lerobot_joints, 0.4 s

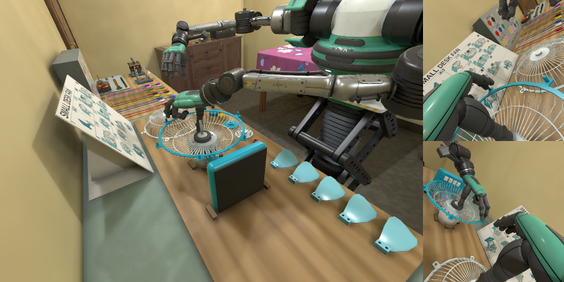R joints 88 83 -82 89 143 -53 -66, 529 -356 1036, 25 33 -91, 55 72 42, 96, tips 15 -12 123, 21 106 124, 4 106 125, -13 107 122, -28 104 102. L joints 84 14 -84 74 71 -30 8, 606 -147 958, 21 -30 -93, -54 76 -37, 91, tips 18 1 126, 24 -106 124, 6 -106 126, -10 -40 66, -21 -39 60. Torso joints 257. Base. Camera 772 373 1246, -35 -74 -57, -87 48 -9
{"right_j1.pos": 87.8, "right_j2.pos": 83.3, "right_j3.pos": -81.6, "right_j4.pos": 89.1, "right_j5.pos": 142.6, "right_j6.pos": -53.2, "right_j7.pos": -66.2, "right_grip.pos": 100, "right_thumb_x.pos": 15.0, "right_thumb_y.pos": -12.1, "right_thumb_z.pos": 123.1, "right_index_x.pos": 21.1, "right_index_y.pos": 105.7, "right_index_z.pos": 124.2, "right_middle_x.pos": 4.0, "right_middle_y.pos": 106.4, "right_middle_z.pos": 125.3, "right_ring_x.pos": -12.5, "right_ring_y.pos": 106.7, "right_ring_z.pos": 121.6, "right_little_x.pos": -28.2, "right_little_y.pos": 104.4, "right_little_z.pos": 102.2, "left_j1.pos": 83.6, "left_j2.pos": 14.5, "left_j3.pos": -84.4, "left_j4.pos": 73.6, "left_j5.pos": 70.9, "left_j6.pos": -30.1, "left_j7.pos": 8.1, "left_grip.pos": 95, "left_thumb_x.pos": 17.7, "left_thumb_y.pos": 0.6, "left_thumb_z.pos": 126.2, "left_index_x.pos": 23.7, "left_index_y.pos": -105.8, "left_index_z.pos": 124.3, "left_middle_x.pos": 6.0, "left_middle_y.pos": -105.8, "left_middle_z.pos": 125.7, "left_ring_x.pos": -9.8, "left_ring_y.pos": -40.3, "left_ring_z.pos": 65.8, "left_little_x.pos": -21.2, "left_little_y.pos": -39.2, "left_little_z.pos": 59.6, "t1.pos": 257.1, "forward.pos": 0.0, "left.pos": 0.0, "turn_left.pos": 0.0}

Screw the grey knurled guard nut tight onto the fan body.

{"right_j1.pos": 87.9, "right_j2.pos": 83.2, "right_j3.pos": -81.6, "right_j4.pos": 89.2, "right_j5.pos": 142.4, "right_j6.pos": -53.1, "right_j7.pos": -66.0, "right_grip.pos": 100, "right_thumb_x.pos": 14.9, "right_thumb_y.pos": -12.0, "right_thumb_z.pos": 123.1, "right_index_x.pos": 21.1, "right_index_y.pos": 105.6, "right_index_z.pos": 124.2, "right_middle_x.pos": 3.9, "right_middle_y.pos": 106.3, "right_middle_z.pos": 125.3, "right_ring_x.pos": -12.6, "right_ring_y.pos": 106.7, "right_ring_z.pos": 121.6, "right_little_x.pos": -28.2, "right_little_y.pos": 104.3, "right_little_z.pos": 102.2, "left_j1.pos": 82.9, "left_j2.pos": 20.8, "left_j3.pos": -84.1, "left_j4.pos": 80.2, "left_j5.pos": 70.5, "left_j6.pos": -30.6, "left_j7.pos": 8.7, "left_grip.pos": 100, "left_thumb_x.pos": 18.2, "left_thumb_y.pos": 16.8, "left_thumb_z.pos": 120.8, "left_index_x.pos": 23.6, "left_index_y.pos": -105.8, "left_index_z.pos": 124.5, "left_middle_x.pos": 5.9, "left_middle_y.pos": -106.0, "left_middle_z.pos": 125.7, "left_ring_x.pos": -9.8, "left_ring_y.pos": -40.5, "left_ring_z.pos": 65.8, "left_little_x.pos": -20.9, "left_little_y.pos": -39.1, "left_little_z.pos": 59.5, "t1.pos": 257.1, "forward.pos": 0.1, "left.pos": 0.0, "turn_left.pos": 0.0}
